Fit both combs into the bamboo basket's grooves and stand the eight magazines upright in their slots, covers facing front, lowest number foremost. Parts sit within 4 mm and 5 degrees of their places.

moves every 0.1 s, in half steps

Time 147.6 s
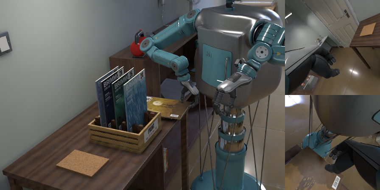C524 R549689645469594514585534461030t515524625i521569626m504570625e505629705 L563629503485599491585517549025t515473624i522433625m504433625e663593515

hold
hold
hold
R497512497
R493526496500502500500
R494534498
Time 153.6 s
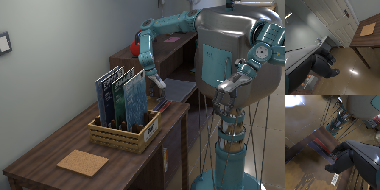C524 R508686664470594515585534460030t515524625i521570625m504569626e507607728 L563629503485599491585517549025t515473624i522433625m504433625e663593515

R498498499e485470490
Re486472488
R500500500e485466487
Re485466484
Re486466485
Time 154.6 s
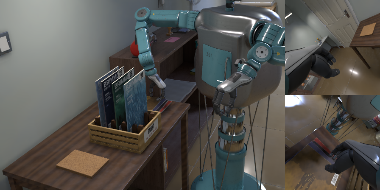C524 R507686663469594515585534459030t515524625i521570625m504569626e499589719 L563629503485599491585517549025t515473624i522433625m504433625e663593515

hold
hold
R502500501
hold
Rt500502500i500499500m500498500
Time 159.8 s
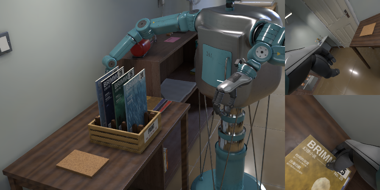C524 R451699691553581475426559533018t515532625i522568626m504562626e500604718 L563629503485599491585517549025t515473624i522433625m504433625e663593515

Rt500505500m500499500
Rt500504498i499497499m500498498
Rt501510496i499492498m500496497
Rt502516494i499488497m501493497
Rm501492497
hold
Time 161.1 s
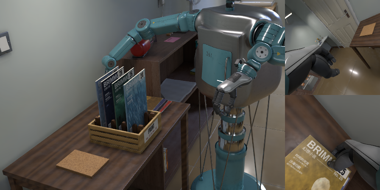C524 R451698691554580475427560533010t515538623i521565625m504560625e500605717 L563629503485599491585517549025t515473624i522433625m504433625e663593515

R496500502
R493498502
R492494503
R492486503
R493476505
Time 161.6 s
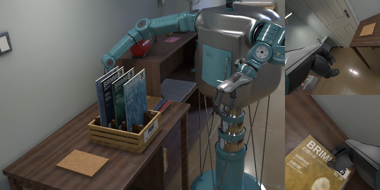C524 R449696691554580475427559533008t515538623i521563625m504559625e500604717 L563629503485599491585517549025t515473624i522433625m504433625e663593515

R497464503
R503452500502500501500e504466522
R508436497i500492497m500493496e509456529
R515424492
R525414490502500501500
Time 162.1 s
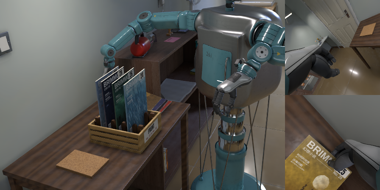C524 R452680690553581476426559534003t515541622i521559623m504558624e502595724 L562629503485599491585517549025t515473624i522433625m504433625e663593515

R533408486t501509497i500496499m500493497
R541404480500500503500
R548406478
R555412476502500501500
R558416473503500503500
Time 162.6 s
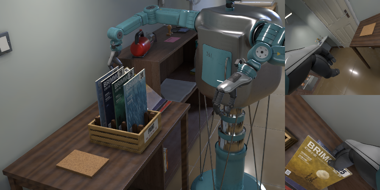C524 R464656685551583476425556534001t516542622i521558623m504557624e511588736 L563629503485599491585517549025t515473624i522433625m504433625e663593515

R562422471503500503500i500497499
R563428470503500503500m500493497
R562434471502500504500
R559438472503500505500t501509497
R552440473505500507500m501495498
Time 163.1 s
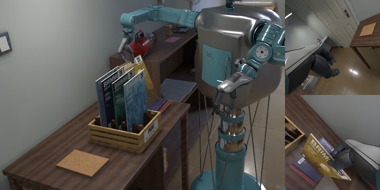C524 R480637678545587479421550536000t516541622i521558623m504555623e516587742 L563629503485599491585517549025t515473624i522433625m504433625e663593515

R545440473506500508500
R540442471506500511500t500510496i499496499
R537444469508500512500t499511496e486470483
R535448462510500516500e478460473
R535450456511500518500
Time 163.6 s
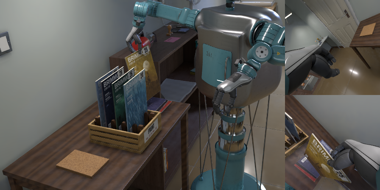C524 R490623669533593485416536540000t516542623i520558623m505555623e513580738 L563629503485599491585517549025t515473624i522433625m504433625e663593515

R537454450513500519500
R539456446513500522500
R540460445514502523500e470424424
R540464445514502520500e483410419
R537466450513502519500e497410418
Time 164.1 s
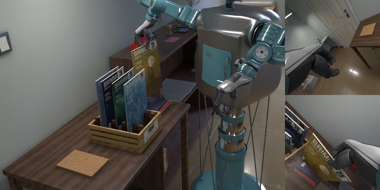C524 R500612655513599498411513544000t516542622i520558624m505555624e505562719 L562629503485599491585517549025t515473624i522433625m504433625e663593515

R532470456510500516500e509420426
R526476464508500512500t498510496i500494498m500495498e515432436
R518482473506502511500e519444450
R513488482505502507500e519458466
R509492489502500504500e514474481
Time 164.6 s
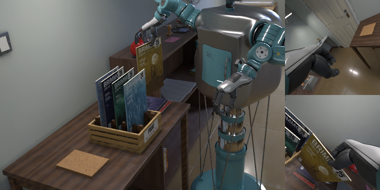C524 R505607648503600504411500545000t516542622i521558624m504555624e509545703 L563629503485599491585517549025t515473624i522433625m504433625e663593515

Re509486492
R501498498
hold
hold
hold
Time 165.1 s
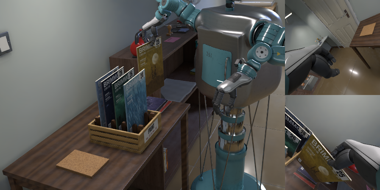C524 R506607647502600504411500545000t516542622i521558624m504555624e510543703 L562629503485599491585517549025t515473624i522433625m504433625e663593515

hold
R498498499500498500500
R497498497503496500500
R495498496503492500500
R494498495501490498500
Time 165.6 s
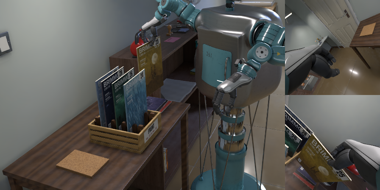C524 R505607647502600506409500541000t516542622i521558624m504555624e510543702 L562629503485599491585517549025t515473624i522433625m504433625e663593515

R492498491501488498500
R490498487501486498500
R487498478500486500500
R482498472500488500500
R477498459500490500500
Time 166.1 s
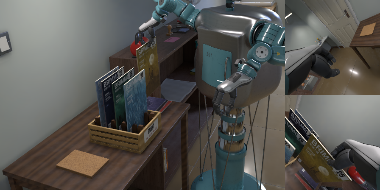C524 R501607641502600507405500530000t516542622i521558624m504555624e508545701 L563629503485599491585517549025t515473624i522433625m504433625e663593515

R473498448501494498500
R467498434500496500500
R462500425
R457500415
R455500411500500500500e500504418
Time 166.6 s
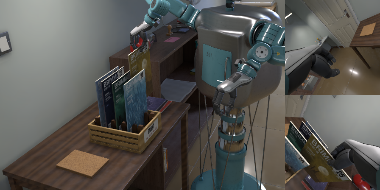C524 R491607622503600507404501528000t516542622i521558624m504555624e506546685 L562629503485599491585517549025t515473624i522433625m504433625e663593515

R454502410
R457502412m500494497
R460500421t498509496
R465500430
R472500444
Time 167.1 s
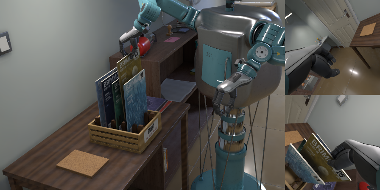C524 R480607601503600508404501528000t515542622i521558623m504555624e507550664 L562629503485599491585517549025t515473624i522433625m504433625e663593515

R478498458
R487498473
R492498482
hold
R498500496
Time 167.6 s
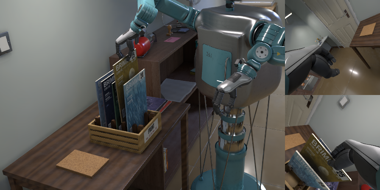C524 R478607595503600507404501528000t515542622i521558623m504555624e508553657 L562629503485599491585517549025t515473624i522433625m504433625e663593515

hold
hold
hold
hold
R502500501
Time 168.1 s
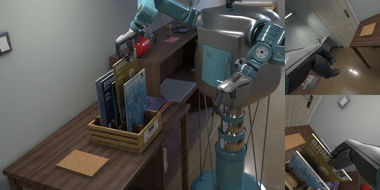C524 R477607595503600507404501528000t515542622i521558623m504555624e508553657 L562629503485599491585517549025t515473624i522433625m504433625e663593515

R502504501
R500508500
R500510500e503498497
R500510500
R502508501
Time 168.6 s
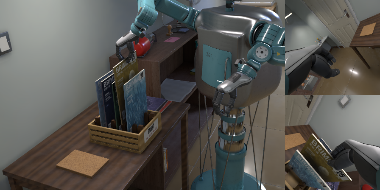C524 R478610595503600507404500528000t515542622i521558623m504555624e508553657 L563629503485599491585517549025t515473624i522433625m504433625e663594515

R502510501500502500500
R500510500
R501510498
R501510498
R500510500
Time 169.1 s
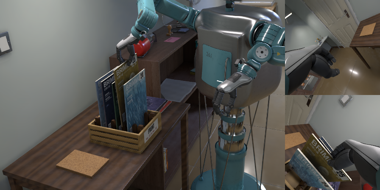C524 R478613595503600507404500529000t515542622i521558623m504555624e507554656 L563629503485599491585517549025t515473624i522433625m504433625e663594515

R500508500
R500508500
R500510500
R498510499
R498508496
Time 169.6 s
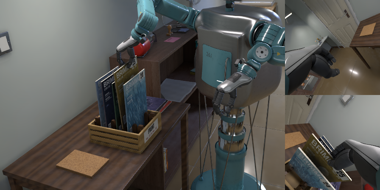C524 R478616595503600507404501529000t515542622i521558623m504555624e507555656 L562629503485599491585517549025t515473624i522433625m504433625e663594515

R497504495t497509497
R497502492
R497502492
R497504492
R495504490
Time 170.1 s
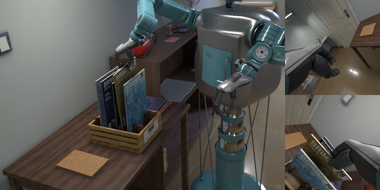C524 R477617592503600507404501529000t514541623i521558623m504555624e507557654 L562629503485599491585517549025t515473624i522433625m504433625e663594515

R497504492
R497504495t499510496
R498506496
R498508499
R498508499
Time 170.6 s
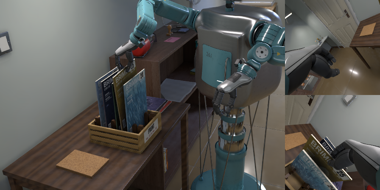C524 R476619591503600507404500529000t514542623i521558623m504555624e507558652 L562629503485599491585517549025t515473624i522433625m504433625e663594515

R500506500
hold
hold
R500500500
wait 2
R503504500502498504500t498507497i501497499m500495498
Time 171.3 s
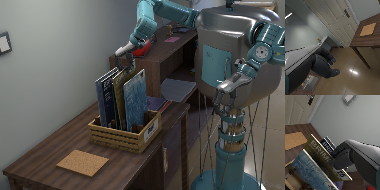C524 R476620591502600507404500529000t514542623i521558623m504555624e507559652 L562629503485599491585517549025t515473624i522433625m504433625e663594515

R506510500502496510500t498505498i501498500m500496499
R510518501503494515500t499504499i500499500
R513524500504494520500i500499500m501497499
R513528500507494519500t499504499
R510528501505494515500
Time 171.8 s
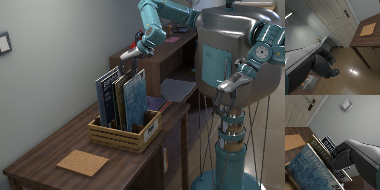C524 R478626591487598511404485523001t514540623i521559624m504555625e508559650 L563629503485599491585517549025t515473624i522433625m504433625e663594515

R506520500502496510500e497512495
R503512500t500504499e492516501
R500506500i500499500
hold
hold
hold
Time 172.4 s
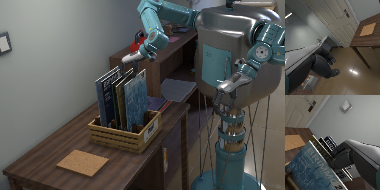C524 R478628591484598512404482522002t514540624i522559625m504555625e507562649 L563629503485599492585517549025t515473624i522433625m504433625e663593515

R503498508496500502500t500503499i500499500m500498500
R508496518493498505500t500502499i499500500m500499500
R510496522492498503500t501501500i500501500
R510498519492498503500t501500500
R506498511
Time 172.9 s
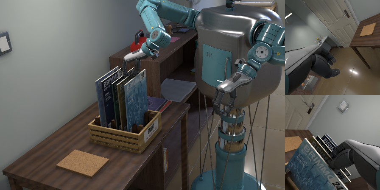C524 R480628595481598506404480522003t515540624i521560625m504555625e505560655 L563629503485599491585517549025t515473624i522433625m504433625e663593515

hold
hold
hold
hold
Rt500504499i499498500
Rt501509497i499494499m500497499
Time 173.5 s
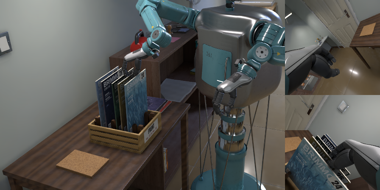C524 R480628596481598505404480522002t515540624i521560625m504555625e505560655 L563629503485599491585517549025t515473624i522433625m504433625e663593515

Rt501514495i499491497m500495498
R500500500500496500500
R500500500500490500500
R499500502500486500500m501495498
R500500503500488500500
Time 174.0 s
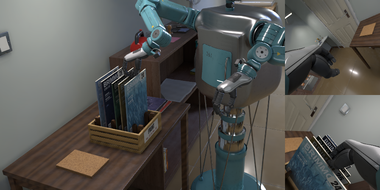C524 R480628596480598504403480515000t516541624i521558624m504554625e504559657 L563629503485599491585517549025t515473624i522433625m504433625e663593515

hold
hold
hold
Rt500506498i500496499m500498499
Rt499500500i500499500m499500500
Rt500499500i500501500m500501500
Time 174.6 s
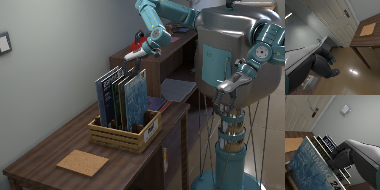C524 R480628596480598504403480514001t516540624i521559625m504554625e504559658 L563629503485599491585517549025t515473624i522433625m504433625e663593515

R500496500t500499500i500501500m500501500
R500490500
R500482500
R500478500
R500478500
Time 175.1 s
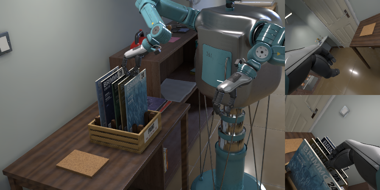C524 R480624596480598504403480514003t516540624i521560625m504555625e504558659 L563629503485599491585517549025t515473624i522433625m504433625e663593515

R500484500t500498500m500503500
R500492500t499497500i500499500
Ri500498500
Rt499497500
hold
R500496500t500493500i500506500m500506500
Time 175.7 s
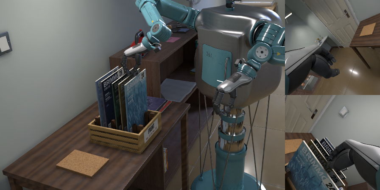C524 R480622596480598504403480514007t515536624i521558625m504558625e504557659 L563629503485599491585517549025t515473624i522433625m504433625e663593515

R500488500t500491500i500508500m500509500
R499476504500502497500
R498462517500504494500e503478524
R496456539498504490500e499472547
R495462567496506486500e491476574
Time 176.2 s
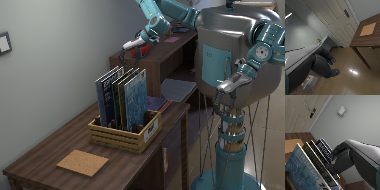C524 R480615600484599503402484516024t515527624i521566625m504567625e505552665 L563629503485599492585517549025t515473624i522433625m504433625e663593515

R493474594496508483500e485488600
R491488614496508480500e485500619
R492502623497508479500e491508627
R491510621497508479500
R487524613496508480500
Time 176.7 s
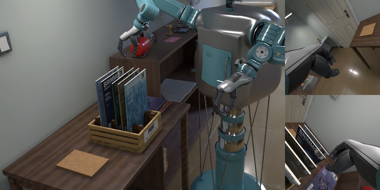C524 R479612629502600499403502523025t515527624i521566625m504567625e502553696 L563629503485599492585517549025t515473624i522433625m504433625e663593515

R479544601496508480500
R473566590496508480500
R466584579494508479500
R466596573493508481500e509558563
R464600572494508482500e511556554
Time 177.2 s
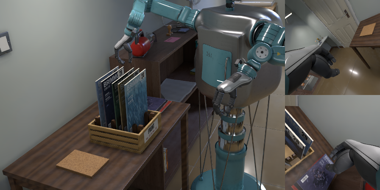C524 R472631652520598493407522529025t515527624i521566625m504567625e503569720 L562629503485599492585517549025t515473624i522433625m504433625e663593515

R464598572494508482500e511568549
R464598572493508481500
R464600572492508482500
R464600569492508482500
R467596569493508483500
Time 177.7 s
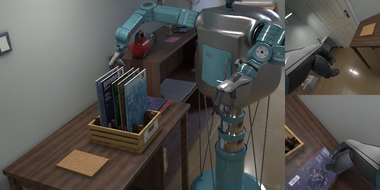C524 R463658672537592484415540533025t515527624i521566625m504567625e506584730 L563629503485599491585517549025t515473624i522433625m504433625e663593515

R467592566493508483500
R471584562495508485500
R473574553495506488500
R478562544495506490500
R480554538497504492500
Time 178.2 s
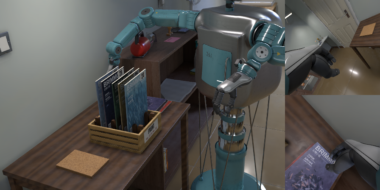C524 R456679687547585477423553536025t515527624i521566625m504567625e504591728 L562629503485599491585517549025t515473624i522433625m504433625e663593515

R483548532497504492500
R485542529497504492500
R488532524
R493520515500502497500
R496510507
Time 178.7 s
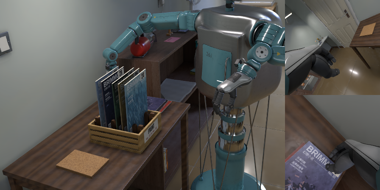C524 R452689694552581473428558537025t515527624i521566625m504567625e502597724 L562629503485599491585517549025t515473624i522433625m504433625e663593515

hold
R500502500
hold
hold
R500510500
R500522500
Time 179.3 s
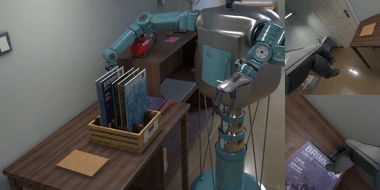C524 R452690694552581473428558537025t515527624i521566625m504567625e502598723 L563629503485599491585517549025t515473624i522433625m504433625e663593515

R500536500
R500542500498502499500
R501538498
R504526495
R511512494
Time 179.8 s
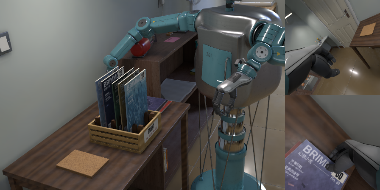C524 R452699694552581472429559537025t515527624i521566625m504567625e500603719 L562629503485599491585517549025t515473624i522433625m504433625e663593515

R518504492
R518500492
R511500494
R505500497
hold
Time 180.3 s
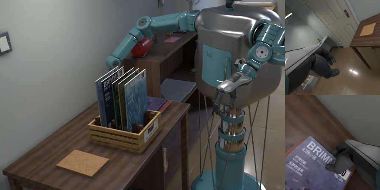C524 R456700692552581472428559538025t515527624i521566625m504567625e501602721 L563629503485599491585517549025t515473624i522433625m504433625e663593515

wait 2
Rt500504500i500497500m500495500
hold
Ri500496500m500495500
Rt500503500i500501500m500495500
Rm500495500
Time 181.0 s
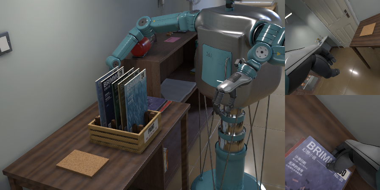C524 R456700692552581472428559537017t515531624i521564625m504562626e501602721 L562629503485599491585517549025t515473624i522433625m504433625e663593515

Rt500503500m500500499
Ri500497500m500498499
Rt501508498i500492499m500496498
Rt500503499i500495499m500497499
Rt500505499i500495499m500495499
Rt500505499i500495499
Rt501507499
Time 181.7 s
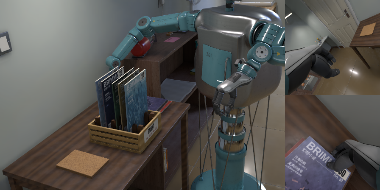C524 R456700692552581472429559537012t515534624i521562625m504560626e501602721 L562629503485599491585517549025t515473624i522433625m504433625e663593515

Rt501508497i500494498m500495498
Rt501510497i499493498
Rt501510497i499492498m500494498
Rt501511497
Rt501512496i500491497m500494497
R499500502
R496500502t501513496i500490497m501493497
R495498503t501514495i499489496
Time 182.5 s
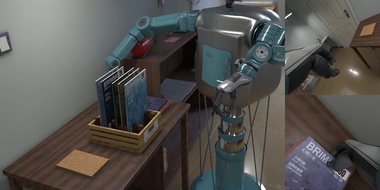C524 R455700692553580472429560537010t515535623i521561625m504558625e501602721 L563629503485599491585517549025t515473624i522433625m504433625e663593515

R493494505
R492488503
R492482503
R495472503
R496458502e505472515
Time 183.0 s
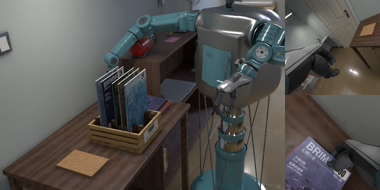C524 R454695693553580472429560537006t515537623i521559624m505557625e501601722 L562629503485599491585517549025t515473624i522433625m504433625e663593515

R500444500
R507430498t502513496m500494497
R514418493502500501500
R518406489502500504500
R525402487
